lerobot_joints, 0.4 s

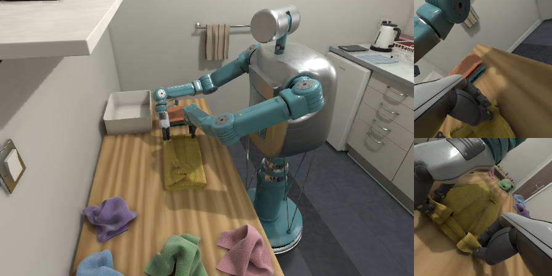R joints 56 24 -40 63 78 -80 -71, 555 -170 19, 0 0 -100, 3 100 0, 2, tips 16 33 125, 22 51 126, 5 51 126. L joints 74 -3 -93 71 80 -45 -22, 418 -168 19, 0 -1 -100, 3 100 -1, 2, tips 15 -35 125, 22 -51 126, 6 -52 125. Torso joints 276. Base. Camera 584 962 772, -18 -81 -56, -98 21 0
{"right_j1.pos": 55.9, "right_j2.pos": 24.4, "right_j3.pos": -40.0, "right_j4.pos": 62.7, "right_j5.pos": 78.0, "right_j6.pos": -79.9, "right_j7.pos": -70.9, "right_grip.pos": 2, "right_thumb_x.pos": 15.7, "right_thumb_y.pos": 33.3, "right_thumb_z.pos": 124.8, "right_index_x.pos": 21.8, "right_index_y.pos": 50.7, "right_index_z.pos": 125.8, "right_middle_x.pos": 5.0, "right_middle_y.pos": 50.7, "right_middle_z.pos": 125.8, "left_j1.pos": 74.2, "left_j2.pos": -2.9, "left_j3.pos": -93.0, "left_j4.pos": 70.9, "left_j5.pos": 80.3, "left_j6.pos": -45.0, "left_j7.pos": -22.0, "left_grip.pos": 2, "left_thumb_x.pos": 14.9, "left_thumb_y.pos": -34.7, "left_thumb_z.pos": 125.0, "left_index_x.pos": 21.9, "left_index_y.pos": -51.1, "left_index_z.pos": 125.8, "left_middle_x.pos": 6.2, "left_middle_y.pos": -52.5, "left_middle_z.pos": 125.2, "t1.pos": 276.5, "forward.pos": 0.0, "left.pos": 0.0, "turn_left.pos": 0.0}

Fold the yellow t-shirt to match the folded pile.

{"right_j1.pos": 58.0, "right_j2.pos": 24.3, "right_j3.pos": -41.1, "right_j4.pos": 65.6, "right_j5.pos": 76.5, "right_j6.pos": -82.3, "right_j7.pos": -66.1, "right_grip.pos": 0, "right_thumb_x.pos": 20.7, "right_thumb_y.pos": 77.3, "right_thumb_z.pos": 101.8, "right_index_x.pos": 17.2, "right_index_y.pos": 22.1, "right_index_z.pos": 109.8, "right_middle_x.pos": 5.0, "right_middle_y.pos": 34.8, "right_middle_z.pos": 116.7, "left_j1.pos": 75.4, "left_j2.pos": 0.6, "left_j3.pos": -91.3, "left_j4.pos": 76.1, "left_j5.pos": 81.0, "left_j6.pos": -45.8, "left_j7.pos": -21.3, "left_grip.pos": 0, "left_thumb_x.pos": 20.9, "left_thumb_y.pos": -77.5, "left_thumb_z.pos": 102.1, "left_index_x.pos": 17.7, "left_index_y.pos": -23.8, "left_index_z.pos": 110.6, "left_middle_x.pos": 4.9, "left_middle_y.pos": -38.5, "left_middle_z.pos": 117.5, "t1.pos": 276.4, "forward.pos": 0.0, "left.pos": 0.1, "turn_left.pos": 0.0}
